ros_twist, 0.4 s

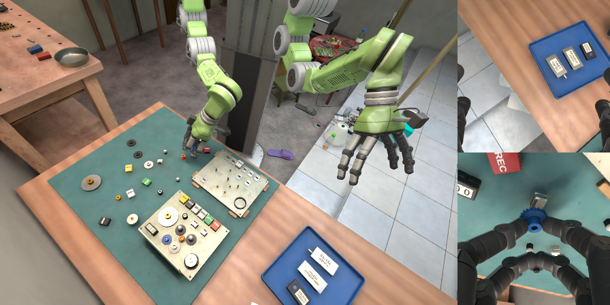R 470 -34 913, 16 -40 -90, 93 37 -1, 11, tips 18 -12 146, 18 16 147, -18 7 144, -18 -4 144. L 509 469 1120, 53 36 -77, 56 -83 0, 126, tips 18 74 147, 18 -74 147, -18 -74 147, -18 74 147. Base. Camera 886 219 1518, -58 -16 -80, -35 93 8

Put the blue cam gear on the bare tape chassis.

right_twist: {linear: {x: 0.128, y: 0.173, z: 0.003}, angular: {x: 0.00, y: 0.00, z: 0.00}}
right_gripper: {position: 0.000}
right_thumb: {thumb_x: 0.000, thumb_y: 0.000, thumb_z: 0.000}
right_index: {index_x: 0.000, index_y: 0.000, index_z: 0.000}
right_middle: {middle_x: 0.000, middle_y: 0.000, middle_z: 0.000}
right_ring: {ring_x: 0.000, ring_y: 0.000, ring_z: 0.000}
left_twist: {linear: {x: 0.000, y: 0.001, z: 0.000}, angular: {x: 0.00, y: 0.00, z: 0.00}}
left_gripper: {position: 0.126}
left_thumb: {thumb_x: 0.000, thumb_y: 0.000, thumb_z: 0.000}
left_index: {index_x: 0.000, index_y: 0.000, index_z: 0.000}
left_middle: {middle_x: 0.000, middle_y: 0.000, middle_z: 0.000}
left_ring: {ring_x: 0.000, ring_y: 0.000, ring_z: 0.000}
cmd_vel: {linear: {x: 0.000, y: 0.000}, angular: {z: 0.000}}
